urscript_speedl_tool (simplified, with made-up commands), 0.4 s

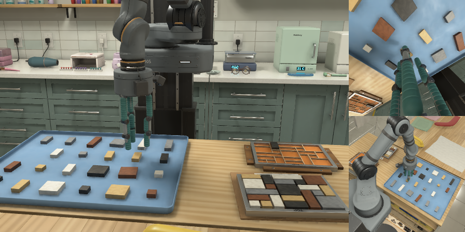R -107 348 881, 0 100 0, -99 0 10, 45. Base. Camera 406, 0 30 95, 100 0 0

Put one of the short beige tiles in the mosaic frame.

speedl(in_tool([0.003, 0.012, 0.027, 0.00, 0.00, 0.00]), a=5)
rq_move(166)
set_base([0.000, 0.000, 0.000])
